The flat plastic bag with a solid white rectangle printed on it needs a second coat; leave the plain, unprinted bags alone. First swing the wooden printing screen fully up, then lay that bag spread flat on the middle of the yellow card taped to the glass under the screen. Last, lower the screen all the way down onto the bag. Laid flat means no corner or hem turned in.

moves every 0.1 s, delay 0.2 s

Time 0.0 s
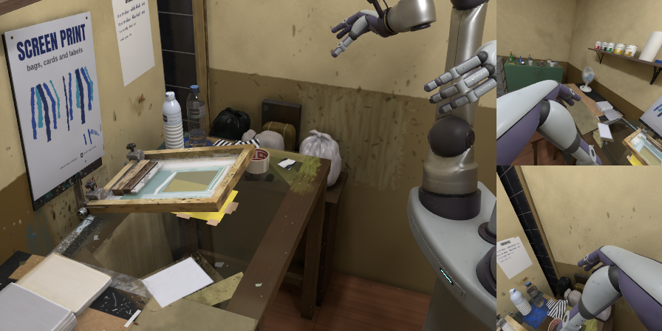C533 R556615577429567521518489598106t516488636i528615637m505616638r482616634 L586596463433566534553511584105t517512636i528385637m506384638r482384634

hold
R496505498501498499500
R490512494504495498500
R483520489507492496500
R477526485509489495500
R473530483510487494500
R472532482510486494500
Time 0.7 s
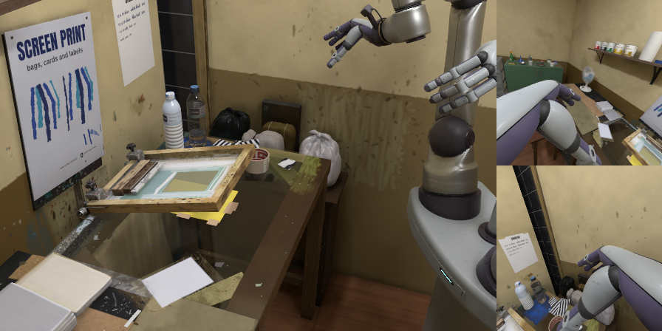C533 R552620574430569520511483598106t516488636i528615637m506616638r482616634 L586596463433566534553511584105t517512636i528385637m506384638r482384634

R472533482510486494500
R472533482510486494500
R471532482510486494500
R472532482510486494500
R471533482511486494500
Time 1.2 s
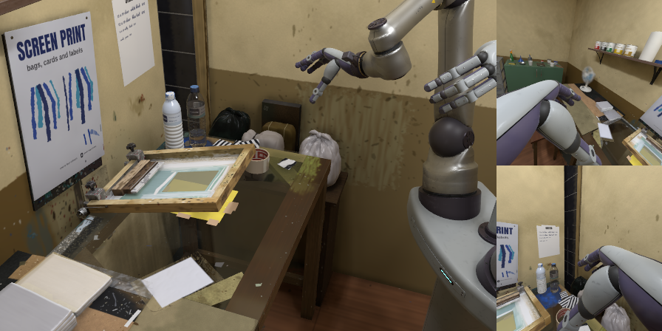C533 R535640564434574516480463591106t516488636i528615637m506616638r482616634 L586596463433566534553511584105t517512636i528385637m506384638r482384634

R471532482511486494500
R471532481510486494500
R471533481510486494500
R471533481511486494500
R471532481511486494500
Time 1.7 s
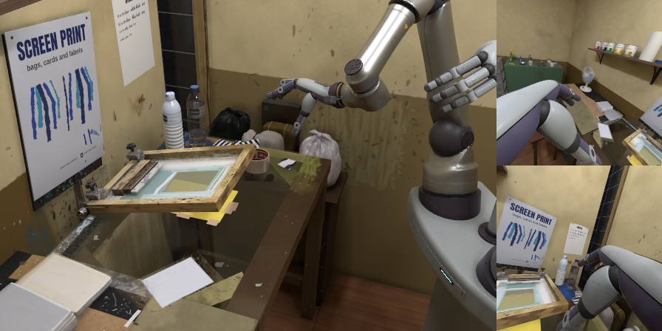C533 R520659554440579514453451573106t516488636i528615637m505616638r482616634 L586596463433566534553511584105t517512636i528385637m506384638r482384634

R471532481510486494500
R470532481510485494500
R471531482510486495500
R472531482510487495500
R475527484509488495500
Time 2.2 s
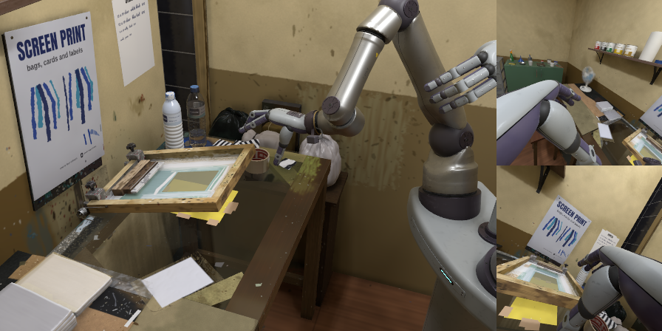C533 R505675545446583515431447549106t516488636i528615637m506616638r482616634 L586596463433566534553511584105t517512636i528385637m506384638r482384634

R480521487507490497500
R488513492504494498500
hold
R499500499
hold
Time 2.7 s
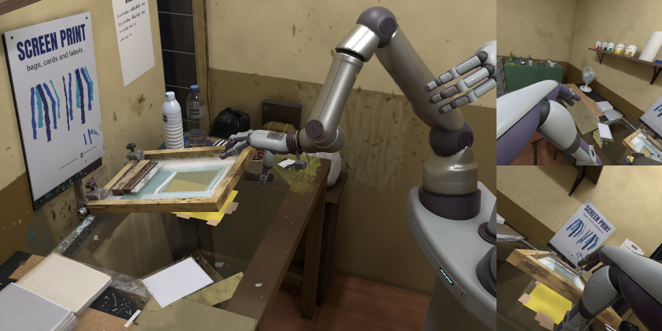C533 R494689538450585517419448527106t516488636i528615637m505616638r482616634 L586596463433566534553511584105t517512636i528385637m505384638r482384634

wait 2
Lt501500500i500499500
Lt522487503i501492497m500495500r500499500
Lt555454495i502480490m500482497r499490497
Lt564422475i504466478m500464488r498477490
Lt537404453i504468476m500454476r497466481
Lt494415451i502479482m500470482r497472481
Lt477448468m500484486r498483486
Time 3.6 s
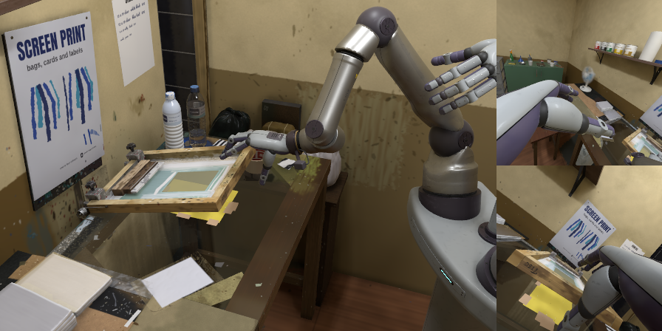C533 R494689537450585517419447527106t516488636i528615637m505616638r482616634 L586596463433566534553511584098t557487636i530371631m506373637r482378632

Lt481479488i500499498m500493492r499492492
Lt491495499i499506506m500499499r500497498
Lt500501502i497528516m500518514r501509507
Lt503504503i495543517m500545522r503531518
Lt502504504i495547509m500552515r504543517
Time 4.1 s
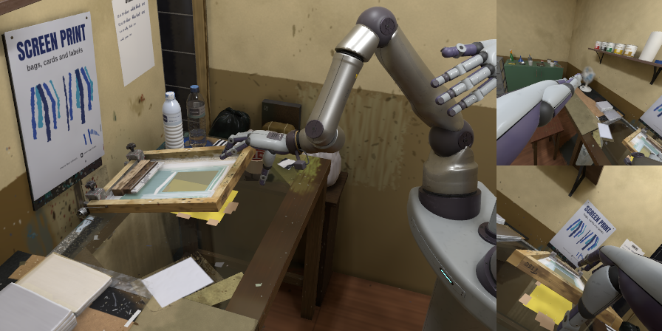C533 R494689537450585517419447527106t516488636i528615637m505616638r482616634 L586596463433566534553511584033t565388583i533346611m506332612r478343610

Lt502503503m500540507r505548508
Lt504504502m500521501
Li500505498m500513499
Li500502499m500507499r500505499
R498501501t500503501i500497501m500497500r500497500 L498502500m500504499
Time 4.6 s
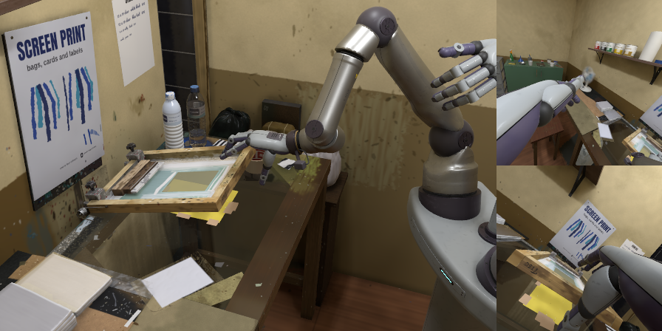C533 R494689537450585517419447527106t516488636i528615637m505616638r482616634 L586597463433566534553511584000t567392587i527399627m506388634r483394629

R492505503t500509501i499491501m500491500r501491500 L491509501498501499500
R485510506t500512501i499489501m500488500r501488500 L483517502496502499500
R479514509t500512500i499489500m500488500r501488500 L474525503495502498500
R476515510t500510500i499491499m500488500r501489500 L468531504494503498500
R477509509t500511500i499491500m500488500r501488500 L465534504493503498500
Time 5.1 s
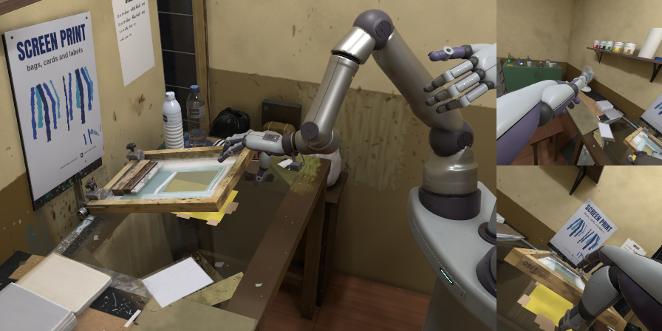C533 R492690538450585517419448527099t517494637i528609639m506610638r483610634 L584599464434567533554512583000t571395588i527402626m506397633r484404627

R480499508501500501500t500513500i499490500m500488500r501488500 L464536504493503498500
R486482505t500506500i499489500m500488500r501488500 L464536504493503498500
R489468503500500502500t500498500i499490500m500488500r501488500 L463536504493503498500
R490460503500500503500i499489500m500495500r500495500 L463536505492503498500
R490459503i499494500m500495500r500495500 L463536505492503498500
